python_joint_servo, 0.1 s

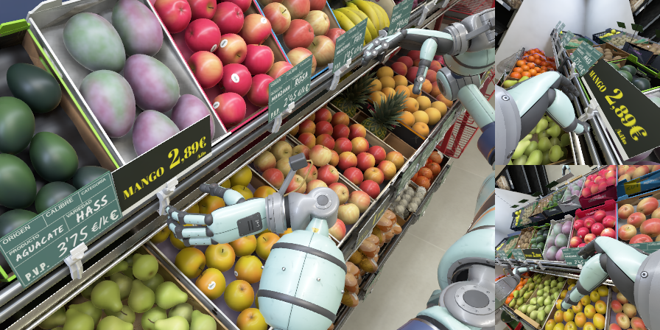R joints 101 43 -33 127 -95 81 -86, 370 -57 1504, 13 80 -59, 94 10 33, 96, tips 15 -12 123, 21 106 124, 4 106 125, -13 107 122. L joints 76 69 -43 137 22 -111 149, 510 391 1392, 98 0 -19, 0 -100 0, 63, tips 15 -8 125, 21 -86 126, 4 -86 125, -12 -87 122. Torso joints 492. Camera 115 735 1883, 48 -61 -62, -78 -63 1
right.servo_j([1.756, 0.744, -0.568, 2.214, -1.660, 1.412, -1.495])
right.gripper.move(0.096)
right.move_thumb(0.015, -0.012, 0.123)
right.move_index(0.021, 0.106, 0.124)
right.move_middle(0.004, 0.106, 0.125)
right.move_ring(-0.013, 0.107, 0.122)
left.servo_j([1.326, 1.201, -0.748, 2.399, 0.384, -1.935, 2.593])
left.gripper.move(0.063)
left.move_thumb(0.015, -0.008, 0.125)
left.move_index(0.021, -0.086, 0.126)
left.move_middle(0.004, -0.086, 0.125)
left.move_ring(-0.012, -0.087, 0.122)
torso.move(0.492)

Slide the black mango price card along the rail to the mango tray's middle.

right.servo_j([1.755, 0.744, -0.569, 2.213, -1.661, 1.412, -1.496])
left.servo_j([1.298, 1.190, -0.764, 2.346, 0.344, -1.881, 2.590])
left.gripper.move(0.055)
left.move_thumb(0.015, -0.013, 0.125)
left.move_index(0.021, -0.082, 0.126)
left.move_middle(0.004, -0.081, 0.125)
left.move_ring(-0.012, -0.082, 0.122)
